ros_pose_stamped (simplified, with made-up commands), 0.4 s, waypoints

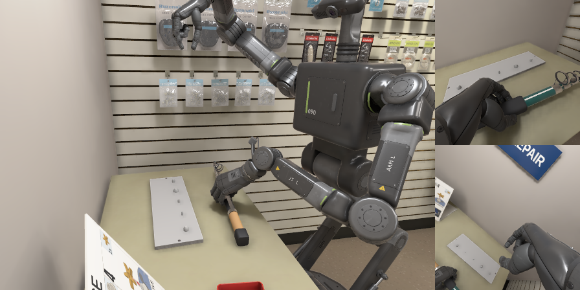R 468 -175 1316, -1 8 -100, 100 0 -1, 11, tips 15 28 124, 15 65 126, 6 43 74, -10 40 66, -21 39 59. L 368 -99 837, -12 -45 -88, -96 27 -1, 28, tips 15 -22 125, 22 -64 126, 4 -65 126, -12 -64 122, -29 -60 109. Base. Camera 750 646 1285, -40 -86 -31, -91 42 2
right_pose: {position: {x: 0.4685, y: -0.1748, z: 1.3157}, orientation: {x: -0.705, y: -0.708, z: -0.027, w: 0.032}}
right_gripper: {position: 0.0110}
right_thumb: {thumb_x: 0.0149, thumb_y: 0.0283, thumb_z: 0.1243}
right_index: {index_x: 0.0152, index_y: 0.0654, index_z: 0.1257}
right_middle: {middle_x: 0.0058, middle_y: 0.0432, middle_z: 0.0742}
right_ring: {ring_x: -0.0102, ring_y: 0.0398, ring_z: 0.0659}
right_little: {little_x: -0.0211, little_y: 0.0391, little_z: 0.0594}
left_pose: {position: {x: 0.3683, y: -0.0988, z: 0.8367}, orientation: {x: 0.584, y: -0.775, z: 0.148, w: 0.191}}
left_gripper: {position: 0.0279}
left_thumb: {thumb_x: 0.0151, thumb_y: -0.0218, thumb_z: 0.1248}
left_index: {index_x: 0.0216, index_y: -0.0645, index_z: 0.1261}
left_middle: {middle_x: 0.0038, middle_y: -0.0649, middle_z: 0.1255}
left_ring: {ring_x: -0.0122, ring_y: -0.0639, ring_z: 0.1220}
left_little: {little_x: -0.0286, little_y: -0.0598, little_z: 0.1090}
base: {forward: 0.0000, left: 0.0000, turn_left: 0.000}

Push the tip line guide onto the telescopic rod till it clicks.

right_pose: {position: {x: 0.4685, y: -0.1750, z: 1.3156}, orientation: {x: -0.702, y: -0.711, z: -0.028, w: 0.029}}
right_thumb: {thumb_x: 0.0147, thumb_y: 0.0283, thumb_z: 0.1243}
right_index: {index_x: 0.0149, index_y: 0.0652, index_z: 0.1256}
right_middle: {middle_x: 0.0066, middle_y: 0.0433, middle_z: 0.0737}
right_ring: {ring_x: -0.0103, ring_y: 0.0399, ring_z: 0.0654}
right_little: {little_x: -0.0216, little_y: 0.0389, little_z: 0.0596}
left_pose: {position: {x: 0.3675, y: -0.1007, z: 0.8225}, orientation: {x: 0.588, y: -0.780, z: 0.128, w: 0.171}}
left_gripper: {position: 0.0308}
left_thumb: {thumb_x: 0.0151, thumb_y: -0.0207, thumb_z: 0.1248}
left_index: {index_x: 0.0214, index_y: -0.0665, index_z: 0.1261}
left_middle: {middle_x: 0.0039, middle_y: -0.0660, middle_z: 0.1256}
left_ring: {ring_x: -0.0124, ring_y: -0.0666, ring_z: 0.1222}
left_little: {little_x: -0.0284, little_y: -0.0626, little_z: 0.1087}
base: {forward: -0.0003, left: -0.0003, turn_left: 0.000}
